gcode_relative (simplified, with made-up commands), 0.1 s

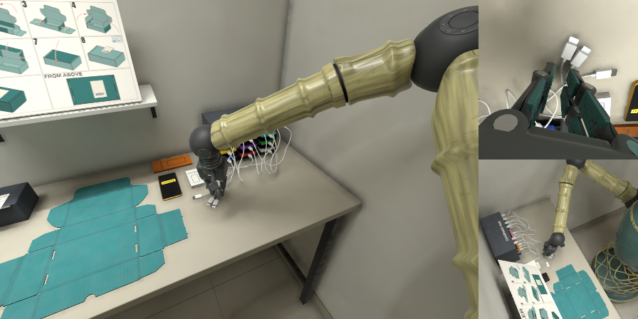R 681 95 47, 31 -4 -95, 13 99 0, 20. Base. Camera 138 3 531, 83 3 -56, 3 -100 0

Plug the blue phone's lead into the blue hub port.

G91 G1 X3.5 Y-0.9 Z-4.7 A0.0 B0.0 C0.0 S12.0
